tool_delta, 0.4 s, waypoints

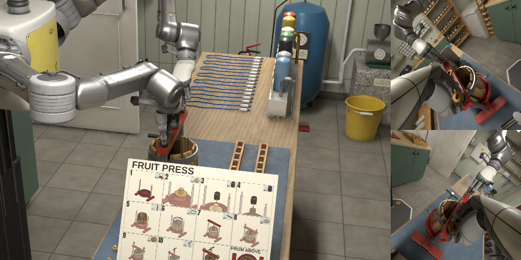R -70 818 1576, 0 100 0, 8 0 100, 21, tips 16 33 134, 26 71 135, 6 69 135, -11 47 60. L -25 818 1818, 13 99 -1, 25 -3 97, 20, tips 16 -32 134, 26 -70 135, 6 -67 135, -11 -46 60. Base. Camera 1110, 1 45 89, 100 -2 0

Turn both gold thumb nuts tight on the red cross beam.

R501499501500500544485t500513496i499494499m500493498r500499500 L500500499499500544485t500486496i499509498m500505498r500501500 B500500500
